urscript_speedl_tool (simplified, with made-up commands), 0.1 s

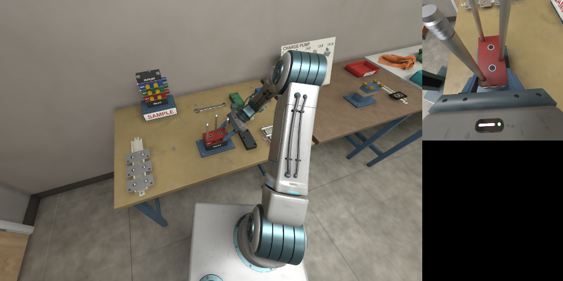R 59 652 523, -68 69 -24, -33 0 94, 58. Base. Camera 733, 0 80 59, 100 0 0

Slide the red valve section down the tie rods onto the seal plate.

speedl(in_tool([-0.011, 0.000, 0.014, -0.01, -0.14, 0.00]), a=5)
rq_move(88)
set_base([0.000, 0.000, 0.00])
